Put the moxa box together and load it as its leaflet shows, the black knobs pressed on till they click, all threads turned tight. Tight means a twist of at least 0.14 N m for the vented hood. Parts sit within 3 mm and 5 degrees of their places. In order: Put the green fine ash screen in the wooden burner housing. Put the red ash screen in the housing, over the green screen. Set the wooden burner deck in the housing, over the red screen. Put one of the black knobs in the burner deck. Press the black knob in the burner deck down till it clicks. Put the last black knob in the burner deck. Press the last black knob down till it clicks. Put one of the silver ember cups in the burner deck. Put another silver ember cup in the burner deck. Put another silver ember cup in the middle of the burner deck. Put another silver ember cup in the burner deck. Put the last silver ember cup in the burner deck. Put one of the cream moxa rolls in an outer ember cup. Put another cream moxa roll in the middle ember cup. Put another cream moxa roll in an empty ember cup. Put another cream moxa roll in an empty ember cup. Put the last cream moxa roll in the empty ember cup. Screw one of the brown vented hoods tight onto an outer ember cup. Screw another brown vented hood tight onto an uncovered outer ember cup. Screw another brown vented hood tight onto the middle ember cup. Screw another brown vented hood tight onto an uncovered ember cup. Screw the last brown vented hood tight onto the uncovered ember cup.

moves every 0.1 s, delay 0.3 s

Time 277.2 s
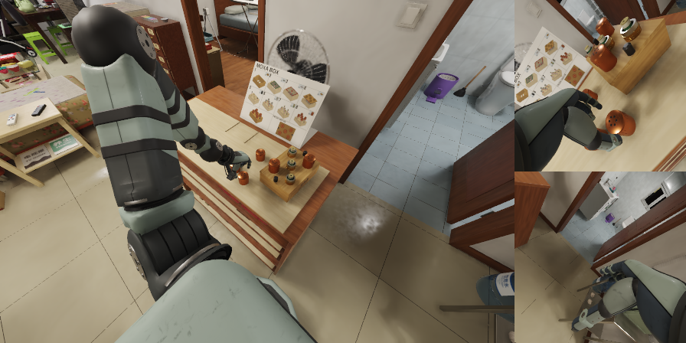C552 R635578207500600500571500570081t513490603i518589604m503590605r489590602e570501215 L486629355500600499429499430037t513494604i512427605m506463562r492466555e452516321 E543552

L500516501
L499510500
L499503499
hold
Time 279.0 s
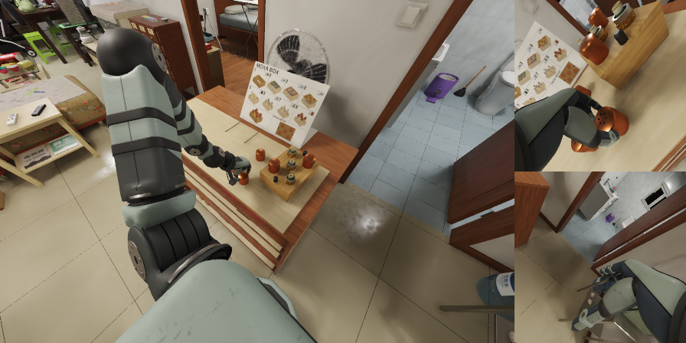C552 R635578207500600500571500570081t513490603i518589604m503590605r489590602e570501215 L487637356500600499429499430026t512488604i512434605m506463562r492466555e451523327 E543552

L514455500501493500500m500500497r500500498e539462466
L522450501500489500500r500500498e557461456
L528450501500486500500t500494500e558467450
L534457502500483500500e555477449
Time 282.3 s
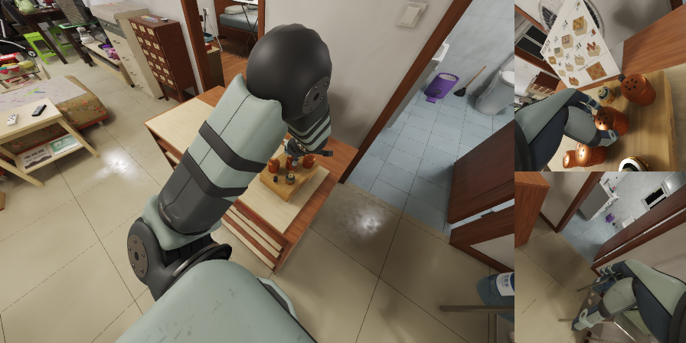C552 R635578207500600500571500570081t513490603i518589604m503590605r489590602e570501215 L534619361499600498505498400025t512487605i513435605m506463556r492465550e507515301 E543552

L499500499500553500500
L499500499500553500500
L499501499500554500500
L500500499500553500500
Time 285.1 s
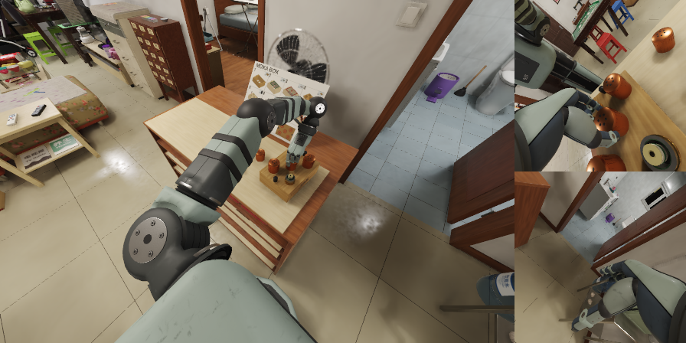C552 R635578207500600500571500570081t513490603i518589604m503590605r489590602e570501215 L534619361501600502555498584028t513490604i512435605m506463556r492465550e500554335 E543552

L499488499500482499500t500505500i500493500m500500502r500500502e490487502
L499490499501466499500t500504500m500500504r500501503e480485506
L499496499500452500500t500502500m500500505r500501504e473483507
L499499500500445500500m500500504r500501503e469478506
L499499500500443499500r500500502
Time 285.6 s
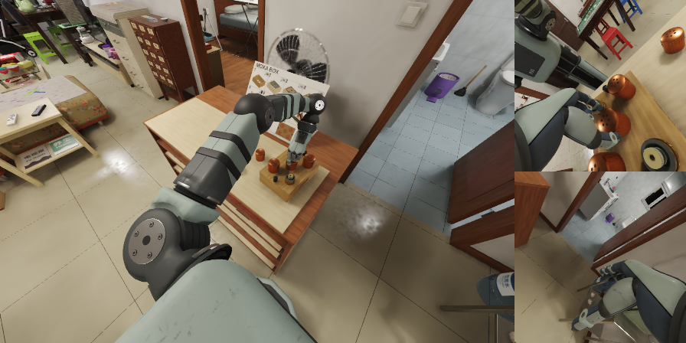C552 R635578207500600500571500570081t513490603i518589604m503590605r489590602e569501215 L534616361501600502538498592034t513493604i512430605m506464557r492465551e495549336 E543552

L499498499500443499500
L499499499500443499500m500500501r500500501
L500499499500444499500
L500499500500444499500
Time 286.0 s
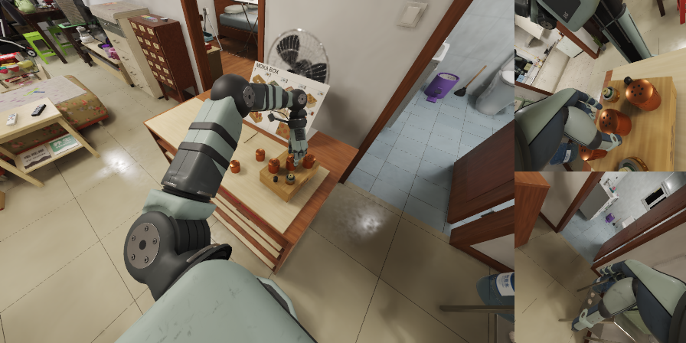C552 R635578207500600500571500570081t513490603i518589604m503590605r489590602e570501215 L534616360499600502461497592036t513494604i512428605m506464561r492466554e483537335 E543552

L499499500500444499500
L499499500500443500500e483476484
L500499500500444500500
L500499500501444500500
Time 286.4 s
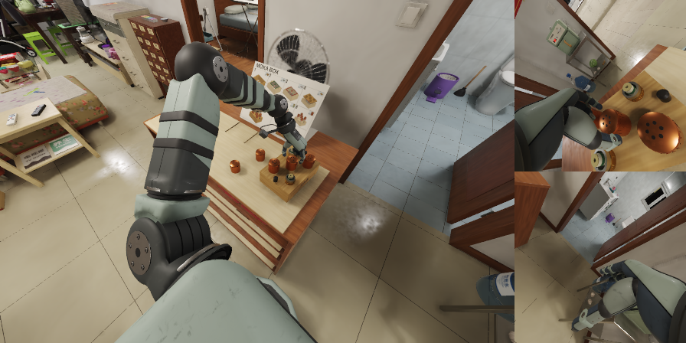C552 R635578207500600500571500570081t513490603i518589604m503590605r489590602e570501215 L534616361498600500403498525036t513494604i512428605m506464562r492466555e473524330 E543552

L500499500501443500500
L501498499501443499500
L501498499501443499500
L500499499500444499500
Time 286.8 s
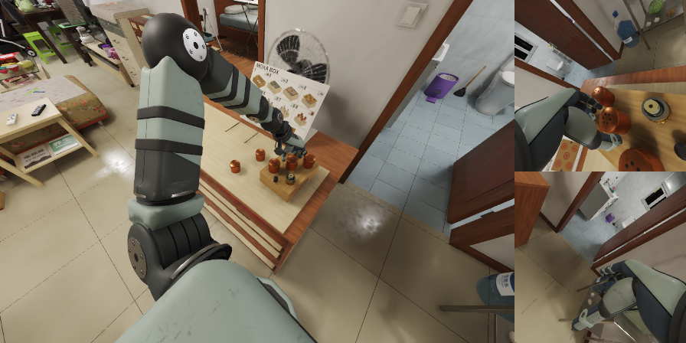C552 R635578207500600500571500570081t513490603i518589604m503590605r489590602e570501215 L534616361497600498410497456036t513494604i512428605m506464562r492466555e474515322 E543552

L500500499500444500500
L500500500500443500500e554511476
L500500500500443500500
L500500499500443500500
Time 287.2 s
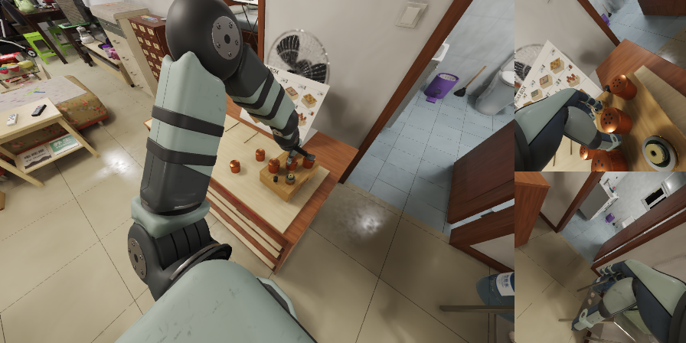C552 R635578207500600500571500570081t513490603i518589604m503590605r489590602e570501216 L534616361499600497471497404036t513494604i512428605m506464562r492466555e492513312 E543552

L499500499500442500500
L499500499500442499500
L498500499500443500500
L498500499500447500500
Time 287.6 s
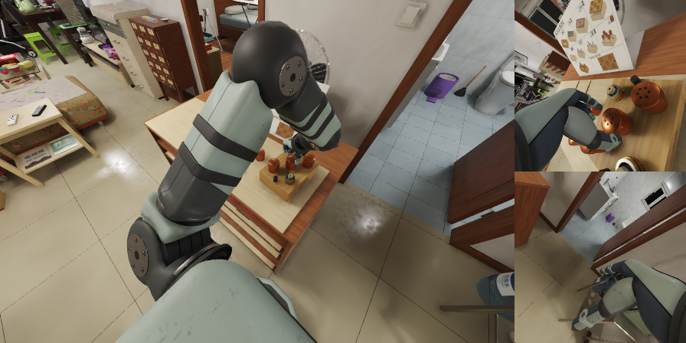C552 R635578207500600500571500570081t513490603i518589604m503590605r489590602e570501216 L534615361501600498550498414036t513494604i512428605m506464562r492466555e509521307 E543552

L500501498500467499500
L500500499500487499500
L497499499
hold
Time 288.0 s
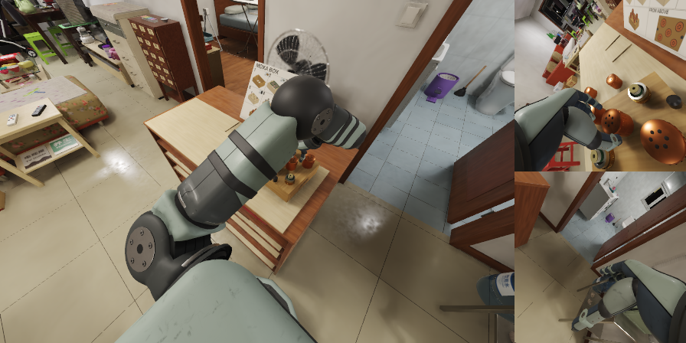C552 R635578207500600500571500570081t513490603i518589604m503590605r489590602e569501215 L534615361502600500596498474036t513494604i512428605m506464562r492466555e519536309 E543552

hold
hold
hold
hold
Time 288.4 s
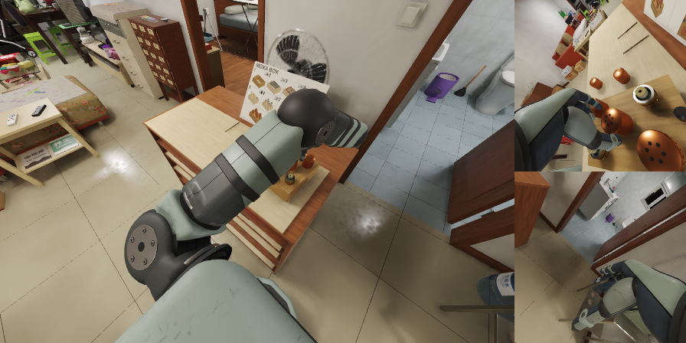C552 R635578207500600500571500570081t513490603i518589604m503590605r489590602e570501215 L534615361502600500598498478036t513494604i512428605m506464562r492466555e520536309 E543552

L498500500
hold
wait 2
L499505500500500501500t500496500i500504500
L500509500500500502500t500495500i500505500
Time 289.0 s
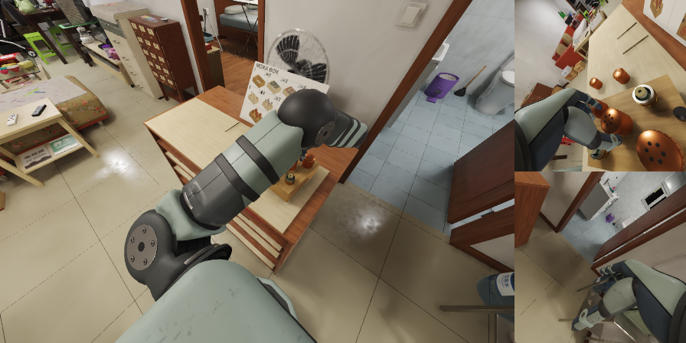C552 R635578207500600500571500570081t513490603i518589604m503590605r489590602e570501215 L534615361502600500598498478036t513494604i512428605m506464562r492466555e520536309 E543552

L500509500500500502500t500495500i500505500
L499506500t500496500i500505500
Lt500496500i500505500
Lt500496500i501500500
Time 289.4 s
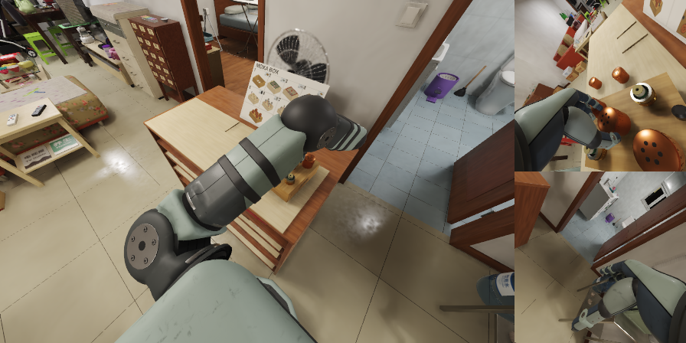C552 R635578207500600500571500570081t513490603i518589604m503590605r489590602e570501215 L534618361500600500598500478029t513490604i512432605m506464562r492466555e521540309 E543552

Lt499500500i500501500
Lt500496500i501505500
Lt500492499i500510499m500500498r500500498
L498500500500504500500t501489498i501512498m500500497
L498500501500522500500r500500497
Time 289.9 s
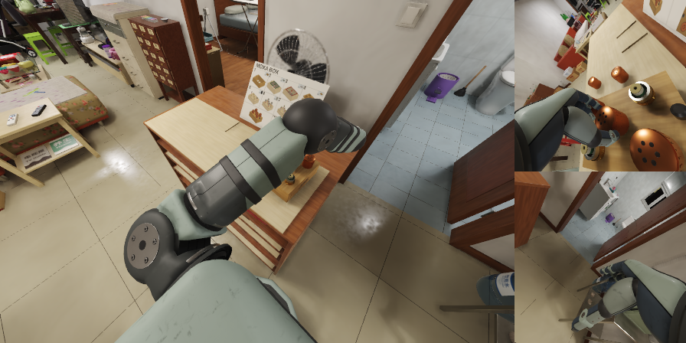C552 R635578207500600500571500570081t513490603i518589604m503590605r489590602e570501215 L534619361500600500598500478026t513488605i513434605m506464562r492466555e522540309 E543552

L498500500500541500500t500488498i501513498m500500497
L499499500500552500500r500500498
L499500500500554500500i502512498m500500497r500500498
L499500500500554500500r500500498
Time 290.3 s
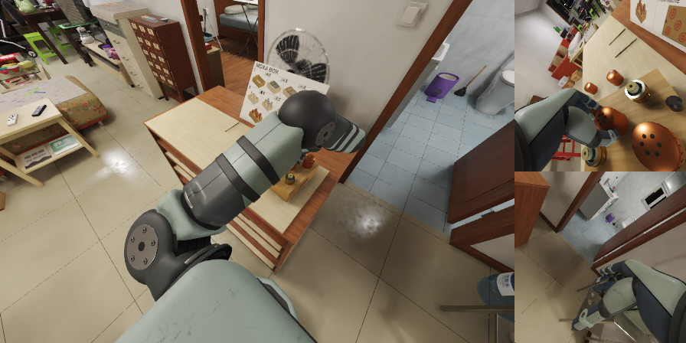C552 R635578207500600500571500570081t513490603i518589604m503590605r489590602e569501215 L534619361500600500587500450025t513487604i512436605m506464559r492466552e517532309 E543552

L499500500500554499500
L499500500500554499500m500500498r500500498
L499500500501554499500
L499500500501554500500
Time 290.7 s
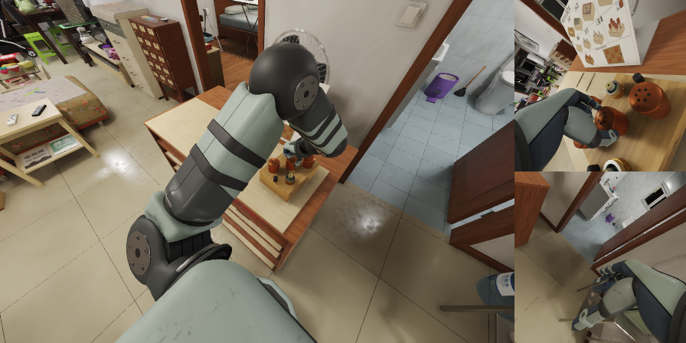C552 R635578207500600500571500570081t513490603i518589604m503590605r489590602e570501215 L534619361499600499527500404024t513487604i513436605m506464556r492466550e506519309 E543552

L499500500500553500500m500499498r500499499
L499500501500553500500
L499500501500554500500
L499500500500555500500
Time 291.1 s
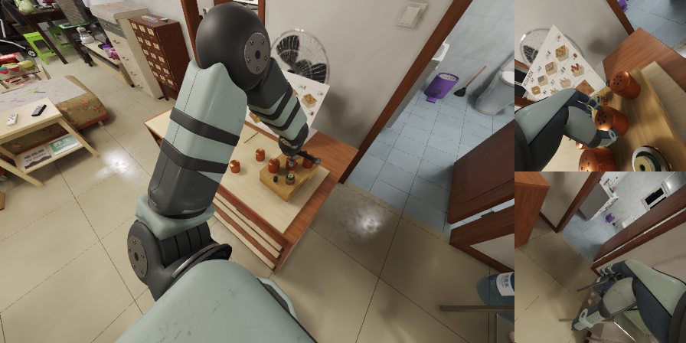C552 R635578207500600500571500570081t513490603i518589604m503590605r489590602e570501215 L535619361500600500452499412024t513486604i513436605m506463554r492466548e488514316 E543552

L499500500500555500500r500499499
L499500500501554500500
L500500500501555500500
L500500499500555501500
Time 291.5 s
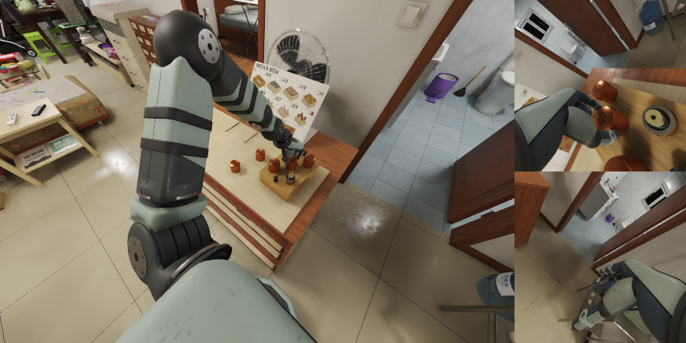C552 R635578207500600500571500570081t513490603i518589604m503590605r489590602e570501215 L535619361500600500402500481025t513487604i513436605m506462553r492465547e474519326 E543552

L499500499500555501500
L499500499500554501500
L499500499500554501500
L499500499500554501500
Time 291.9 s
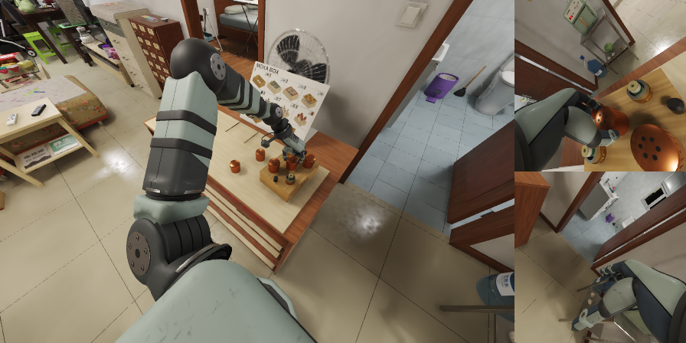C552 R635578207500600500571500570081t513490603i518589604m503590605r489590602e570501215 L535619361500600500412500547025t513487604i513436605m506462553r492464547e477530333 E543552

L499501499500554500500
L498501499500554500500
L498500499501554501500
L499500498501554501500e532523492
